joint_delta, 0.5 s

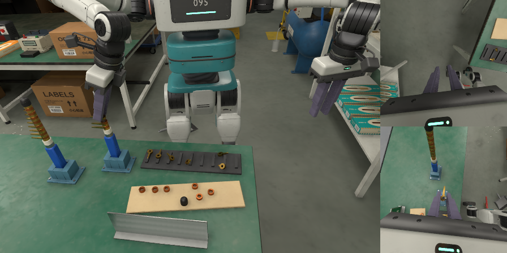R joints 120 37 -124 97 -80 94 150, 465 -308 214, -6 -40 -92, -99 15 0, 18. L joints 95 58 -92 95 -83 96 -131, 457 323 178, -10 -3 -99, 21 -98 0, 26. Torso joints 364. Base. Camera 1028 -31 590, -79 -3 -62, 1 100 -6

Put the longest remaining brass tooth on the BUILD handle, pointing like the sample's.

R493502494507492484508514 L500500500500500500500500 B500500500
